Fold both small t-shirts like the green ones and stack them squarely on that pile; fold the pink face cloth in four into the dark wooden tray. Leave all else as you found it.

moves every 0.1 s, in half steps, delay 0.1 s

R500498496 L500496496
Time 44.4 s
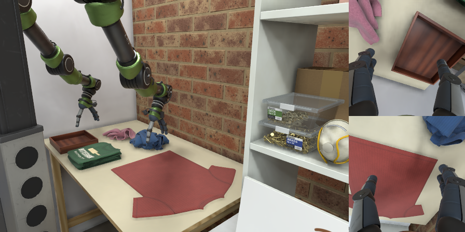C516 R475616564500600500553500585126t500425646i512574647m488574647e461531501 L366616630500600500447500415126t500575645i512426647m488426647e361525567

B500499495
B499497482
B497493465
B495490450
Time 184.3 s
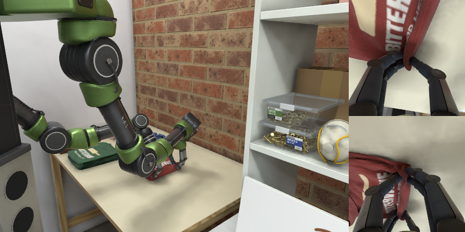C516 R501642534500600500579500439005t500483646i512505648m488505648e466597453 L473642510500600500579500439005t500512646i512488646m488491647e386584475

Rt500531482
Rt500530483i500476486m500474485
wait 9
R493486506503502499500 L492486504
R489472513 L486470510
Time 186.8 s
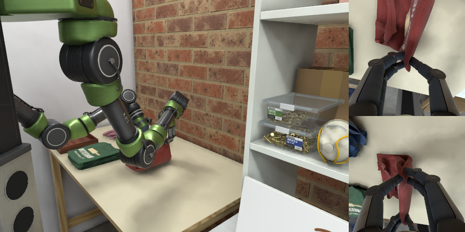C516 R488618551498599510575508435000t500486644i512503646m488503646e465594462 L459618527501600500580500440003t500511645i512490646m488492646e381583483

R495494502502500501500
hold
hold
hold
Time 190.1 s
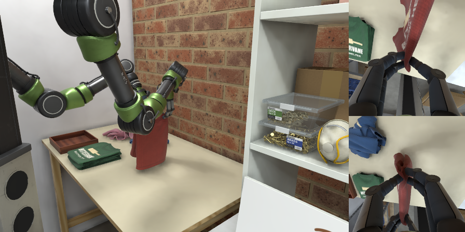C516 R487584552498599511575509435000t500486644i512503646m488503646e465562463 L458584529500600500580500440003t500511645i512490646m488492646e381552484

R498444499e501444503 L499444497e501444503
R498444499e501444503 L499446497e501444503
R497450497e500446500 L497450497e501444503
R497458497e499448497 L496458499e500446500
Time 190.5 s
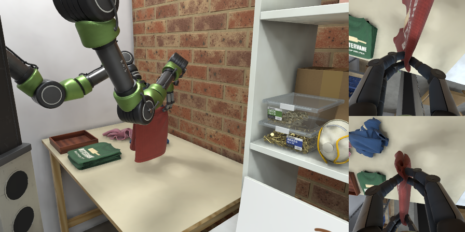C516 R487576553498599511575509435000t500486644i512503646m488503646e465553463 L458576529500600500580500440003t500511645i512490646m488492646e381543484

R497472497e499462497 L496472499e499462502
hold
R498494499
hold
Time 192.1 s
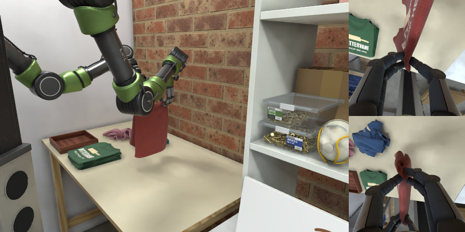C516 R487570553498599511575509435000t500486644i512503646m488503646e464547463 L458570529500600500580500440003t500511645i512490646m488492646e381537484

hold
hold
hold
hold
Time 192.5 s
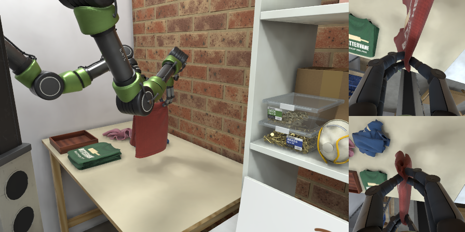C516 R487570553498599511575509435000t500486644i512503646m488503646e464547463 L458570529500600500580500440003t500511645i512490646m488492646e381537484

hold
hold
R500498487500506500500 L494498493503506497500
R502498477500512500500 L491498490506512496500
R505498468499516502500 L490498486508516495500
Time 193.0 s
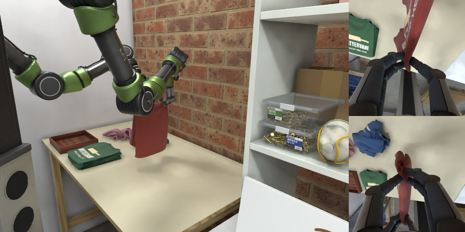C516 R487570553498599511575509434000t500486644i512503646m488503646e464547462 L458570529500600500580500440003t500511645i512490646m488492646e381537484

R505496463497518501500 L488496485511520493500
R506496462497520501500 L489498483514522492500
R506498460497522501500 L488498485514524492500
R507498458497524501500 L489500483515526493500
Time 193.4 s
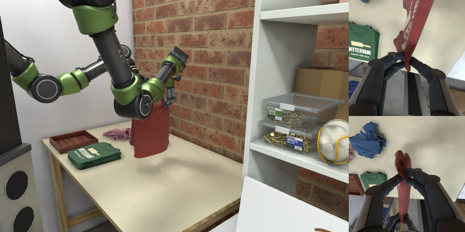C516 R488570547498599510568509427000t500486644i512503646m488503646e463549458 L457570527504600506573501432003t500511645i512490646m488492646e379539481

R507498453497526501500 L489498483515528493500
R506498449497528501500 L487498483517530494500
R506498444497530501500 L487498483519530494500
R505498440497532503500 L488498481521532495500
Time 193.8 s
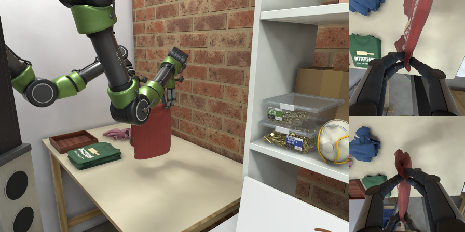C516 R490570540498600509557508418000t500486644i512503646m488503646e461552452 L456570525510599513562505422003t500511645i512490646m488492646e376542478

R506498438495532502500 L489500479524534494500
R505498434495534502500 L491498478525536494500
R503498433496534500500 L491500479527536495500
R502498430496536500500 L492498480527536497500
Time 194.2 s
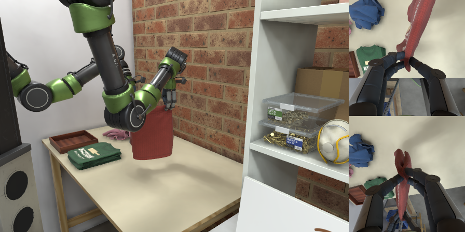C516 R491570532498600508543508410000t500486644i512503646m488503646e458555445 L454570522515596522549512413003t500510645i512490646m488492646e373545474

R500498430496536500500 L495500479529538498500
R498498429496538500500 L497498480530538500500i500524488
R498498429496538500500 L498500478530536500500
R496498430496536500500 L499500478530534500500
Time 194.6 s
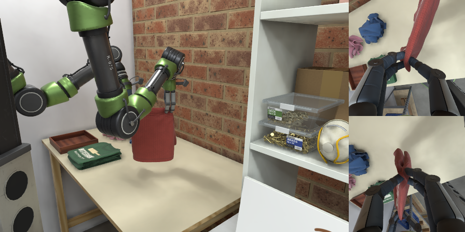C516 R492570519499600505522505402000t500486644i512503646m488503646e453557436 L454570519524591534528527408002t500510644i512490646m488492646e371548469

R495498432496534500500 L499500478530532500500
R494498436496532500500 L501500481529530502500
R492498440496532499500 L502500482528528504500
R493498444498530499500 L502500484528526504500
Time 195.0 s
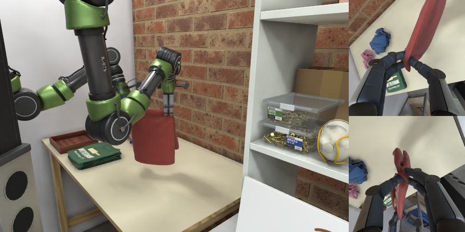C516 R492570508499600503502503400000t500487644i512503646m488503646e448559428 L455570516531584544511543410002t500510644i512490646m488492646e369550465

R491498448498528499500 L504498484526526503500
R493498450498526499500 L504500484526522505500
R491498454496524499500 L504500484524520505500
R492498459496524499500 L503498486522518504500t500471482
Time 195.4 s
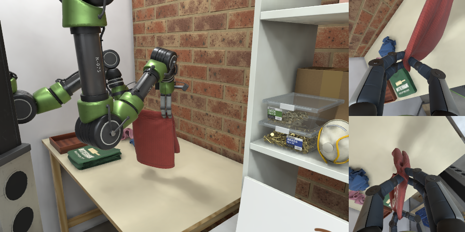C516 R491570499500600502486502401000t500487644i512503646m488503646e443559422 L456570514536578551497556417002t500510644i512490646m488492646e367552461

R491498460498522499500 L505498487520518503500
R490498462498520499500 L505500487519516505500
R492498465498518499500 L503500486518514504500
L502498490514510503500
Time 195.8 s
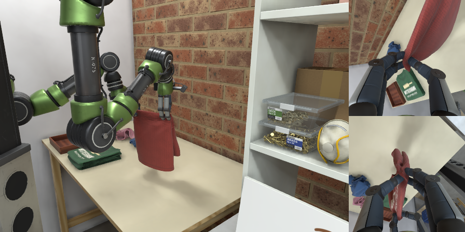C516 R490570494500600501474501403000t500487644i512503646m488503646e440559417 L457570512539573556488564424002t500510644i512490646m488492646e366553459

R497498486
hold
R497498497500502500500
hold
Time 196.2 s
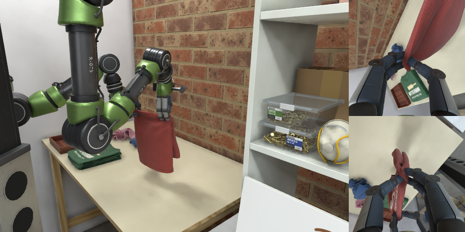C516 R489570490501600500468500405000t500487644i512503646m488503646e438559415 L458570511541570559483569430002t500509644i512490646m488492646e365553457

hold
hold
hold
hold
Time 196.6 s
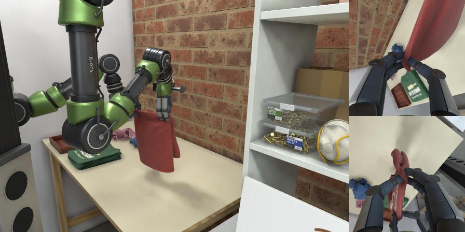C516 R489570490500600500468500405000t500487644i512503646m488503646e438559415 L458570511541570559483569430002t500509644i512490646m488492646e365553457

hold
hold
hold
hold
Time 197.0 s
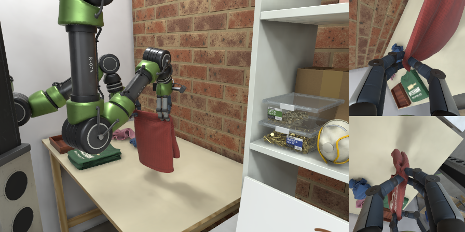C516 R489570490500600500468500405000t500487644i512503646m488503646e438559415 L458570511541570559483569430002t500509644i512490646m488492646e365553457

hold
hold
B501501500
B504506498
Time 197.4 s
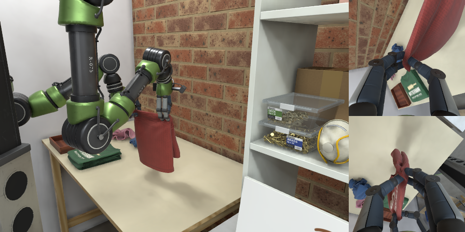C516 R489570490500600500468500405000t500487644i512503646m488503646e438559415 L458570511541570559483569430002t500509644i512490646m488492646e365553457

B509512495
B515518493
B519524491
B523530489
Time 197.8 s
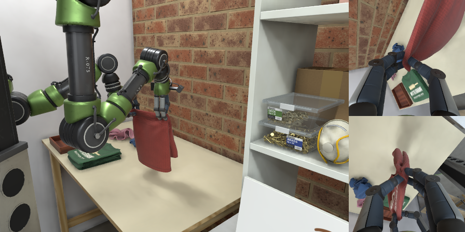C516 R486570493500600500466501406000t500487644i512503646m488503646e434559419 L455570515542569559482570430002t500509644i512490646m488492646e362553462

B528535487
B532539485
B535542484
R500500500 B537546482
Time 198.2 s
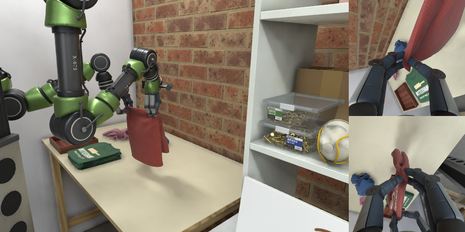C516 R476570505501600500462500407000t500487644i512503646m488502646e423559431 L446570528544569557479569431002t500509644i512490646m488492646e352553478

B540549481
B542552480
B544554480
B544555479
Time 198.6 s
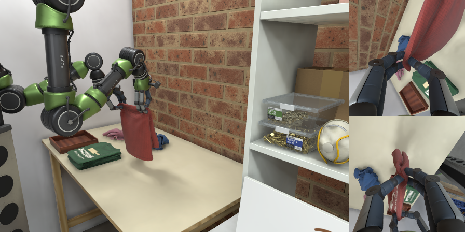C516 R464570522500600500457500410000t500487644i512503646m488502646e406559451 L435570547547570554475569432002t500509644i512490646m488492646e339553501

B545555479
B545555479
B544554479
B542552480
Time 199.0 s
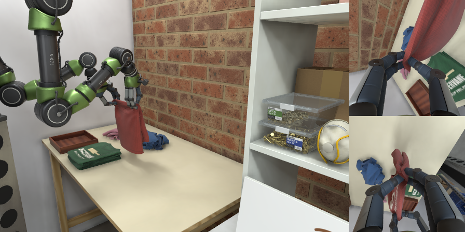C516 R452570539501600500452500412000t500487644i512503646m488502646e389559474 L425570565551570551472569434002t500509644i512490646m488492646e325553528

B540549481
B538546482
B535543483
B531539485
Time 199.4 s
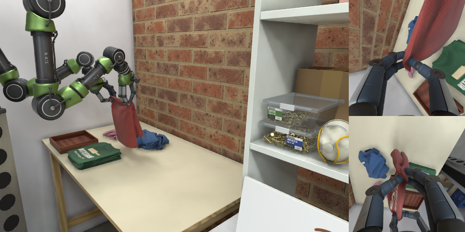C516 R441570559501600500446500416000t500487644i512503646m488502646e375559495 L415570587554570548467569436001t500509644i512490646m488492646e314553553

B527535487
B523530489
B519524491
B515518493
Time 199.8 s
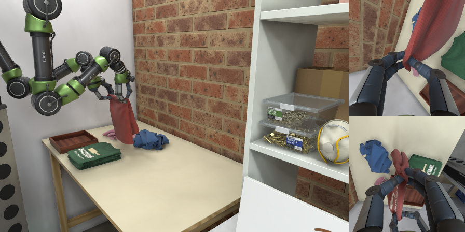C516 R434570571501600500443500418000t500487644i512503646m488502646e366559511 L410570600556570545465569437001t500509644i512490646m488492646e307553571

B510512495
B505506498
hold
hold
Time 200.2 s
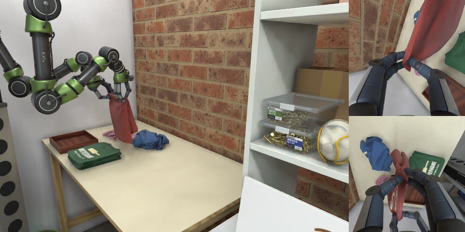C516 R433570575501600500442500418000t500487644i512503646m488502646e363559517 L409570604556570545464569437001t500509644i512490646m488492646e305553578

hold
hold
hold
hold
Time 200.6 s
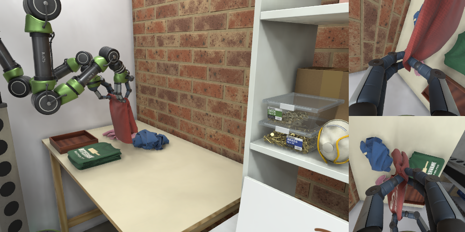C516 R433570574500600500442500418000t500487644i512503646m488502646e363559517 L409570603556569545464569438001t500509644i512490646m488492646e305553578

hold
hold
hold
hold
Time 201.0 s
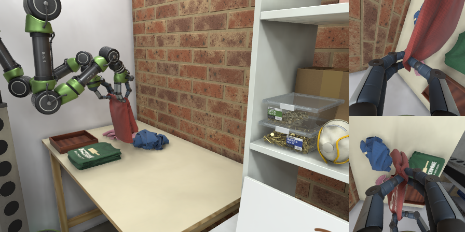C516 R433570575501600500442500418000t500487644i512503646m488502646e363559517 L409570604556570545464569437001t500509644i512490646m488492646e305553578

hold
hold
hold
hold
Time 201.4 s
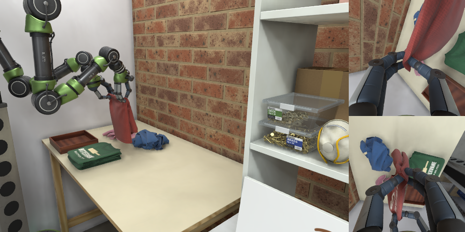C516 R433570575501600500442500418000t500487644i512503646m488502646e363559517 L409570604556570545464569438001t500509644i512490646m488492646e305553578

hold
hold
hold
hold
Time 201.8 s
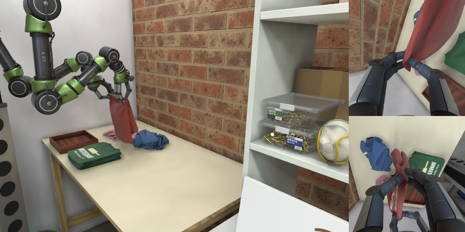C516 R433570575501600500442500418000t500487644i512503646m488502646e363559517 L409570604556570545464569438001t500509644i512490646m488492646e305553578

hold
hold
hold
R497498501
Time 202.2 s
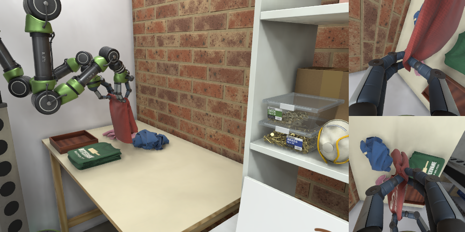C516 R433570575501600500442500418000t500487644i512503646m488502646e363559517 L409570604556570545464569438001t500509644i512490646m488492646e305553578

L496498500 B500500499
R496498505500498500500 L494498504500498500500 B500500498
R495498507 L493498506 B500501496
R494498511 L491498507 B500501494
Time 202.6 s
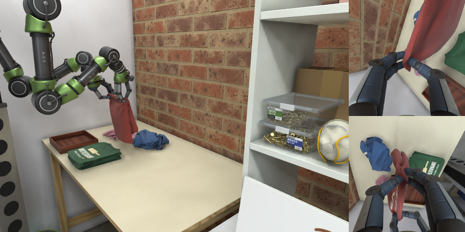C516 R433570575500600500442500418000t500487644i512503646m488502646e363559517 L409570604556570545464569437001t500509644i512490646m488492646e305553578

R493498512500498500500 L490498511500496500500 B500501493
R493498514500496500500 L487498512 B500501492
R493498519500494500500 L488500515500494500500 B499501490
R492498523500494500500 L485500518500494500500 B499501488
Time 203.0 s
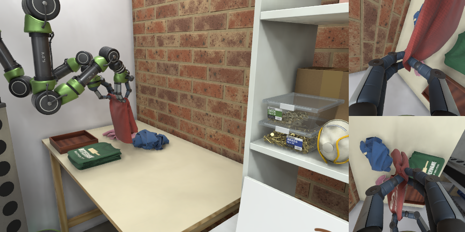C516 R433570574500600500442500419000t500487644i512503646m488502646e363559516 L409570604556570545464569438001t500509644i512490646m488492646e306553579

R491498524501494498500 L484498520500494500500 B500502488
R490498526501494498500 L484498522500494500500 B500502487
R489498530500492500500 L482498525500492500500 B499502485
R489498534500492500500 L480500527500492500500 B499502484
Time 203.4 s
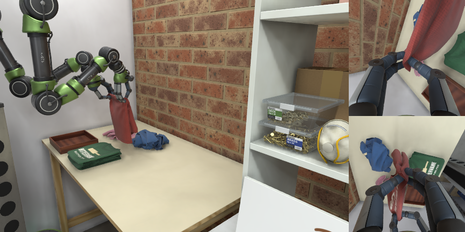C516 R433570574501600500442500419000t500487644i512503646m488502646e364559515 L410570603556570544464569437001t500509644i512490646m488492646e306553580

R489498534500492500500 L480498527500492500500 B500502483
R488498538500490500500 L478498530500490500500 B500502482
R487498540502490501500 L477498532500490500500 B499502480
R487498542502490501500 L475498533502490501500 B499503480
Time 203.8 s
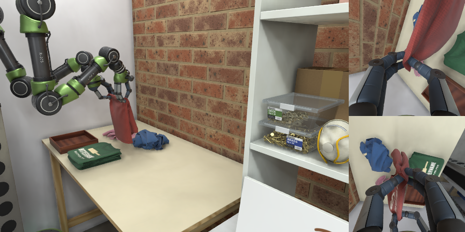C516 R433570574501600499442500419000t500487644i512503646m488502646e365559515 L410570603556570544463569437001t500509644i512490646m488492646e306554581

R487498542502490501500 L473498533503488499500 B499503479
R485498546501488498500 L472498535501488498500 B500503478
R485498548501488498500 L474498537500488500500 B500502478
R486498548500488500500 L475498540500488500500 B499503477
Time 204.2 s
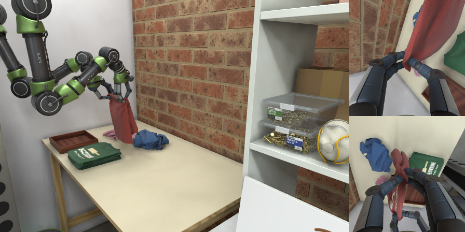C516 R433570573501600500441500419000t500487644i512503646m488502646e365559513 L409570603557569544464569438001t500509644i512490646m488492646e306555583

R486498550500488500500 L475500540500488500500 B499503477
R484498549500488500500 L473498539500488500500 B499503476
R483498551500488500500 L470498540500488500500 B499503476
R485498552500488500500 L470498540500486500500 B499503476
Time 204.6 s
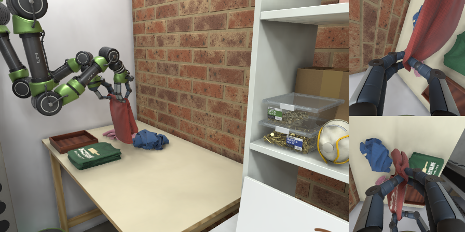C516 R433570573501600500441500419000t500487644i512503646m488502646e365559512 L410570603557570544463569438001t500509644i512490646m488492646e306555585

R485498552500488500500 L470498540500486500500 B500503476
R485498552502486501500 L471498543502486501500 B500503475
R485498552502486501500 L472500541502488501500 B499503475
R485498552503486499500 L472500541500488500500 B499503476
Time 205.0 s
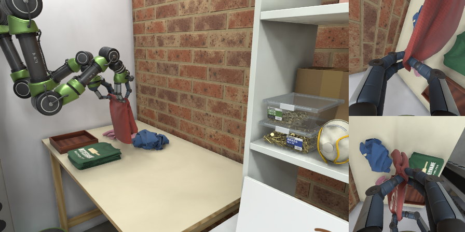C516 R434570573500600500441500419000t500487644i512503646m488502646e366559512 L410570602556570544463569438001t500509644i512490646m488492646e307556587

R483498551501488498500 L470498540500488500500 B499503476
R483498551501488498500 L470496540501486498500 B499503476
R485498552500488500500 L472498541500486500500 B499503477
R486498550500488500500 L473500539500488500500 B499503477
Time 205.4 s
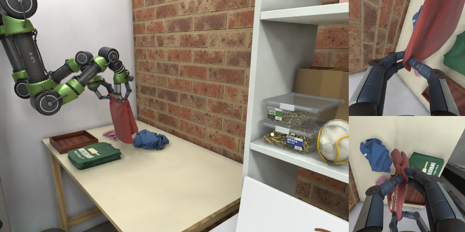C516 R433570573501600500441500419000t500487644i512503646m488502646e365558511 L410570602557570544463569438001t500509644i512490646m488492646e307557588

R486498548500488500500 L475498538500488500500 B500503477
R487498546500488500500 L475498538500488500500 B500503478
R488498545502490501500 L476498536500488500500 B499502479
R488498545502490501500 L476500536502490501500 B499502480
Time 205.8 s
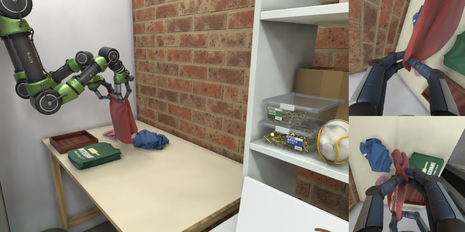C516 R434570573501600500441500419000t500487644i512503646m488502646e365558511 L410570603556570544463569438001t500509644i512490646m488492646e307557590

R485498539500490500500 L476498532502490501500 B500502481
R488498538500490500500 L476498530500490500500 B500503482
R490498539500490500500 L480498531500490500500 B499502483
R491498537500492500500 L481500529501492498500 B499502484
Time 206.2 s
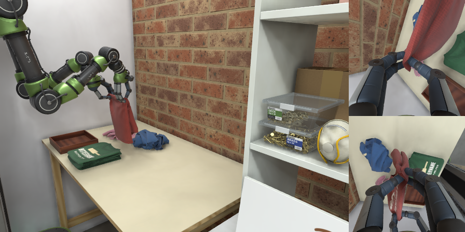C516 R433570573500600500441500419000t500487644i512503646m488502646e365557511 L410570603556570544463569438001t500509644i512490646m488492646e307558591

R490498533500492500500 L482498525501492498500 B499502485
R492498529501492498500 L481498523500492500500 B500502486
R492498527 L484498522500492500500 B500501487
R493498525500494500500 L486498520 B500501489
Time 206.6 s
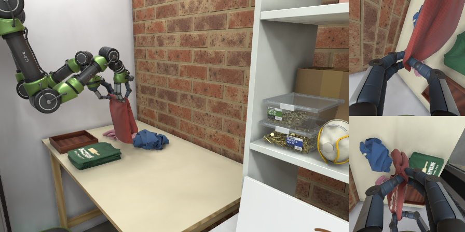C516 R433570573500600500442500419000t500487644i512503646m488502646e365556511 L409570603557570544464569438001t500509644i512490646m488492646e307558592

R494500521500494500500 L487500517502494501500 B499501490
R493498519 L488498515 B500501492
R492498516502496501500 L489498513500496500500 B500501493
R493498512 L490498509500496500500 B500501494
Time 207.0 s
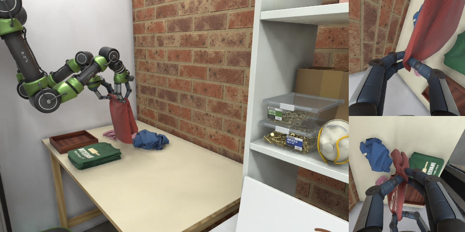C516 R433570574501600500442500419000t500487644i512503646m488502646e364556511 L409570603556570545464569438001t500509644i512490646m488492646e307558593

R497498509500498500500 L493500508 B499501496
R496498505 B500501498
R497498503 L495498502
hold
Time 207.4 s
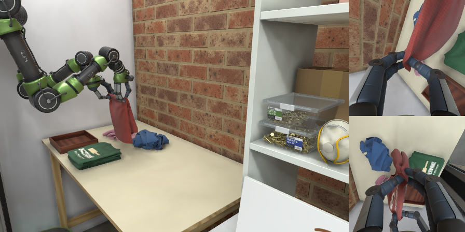C516 R433570574500600500442500419000t500487644i512503646m488502646e364556512 L409570603556570545464569438001t500509644i512490646m488492646e307558593

hold
hold
hold
hold
hold
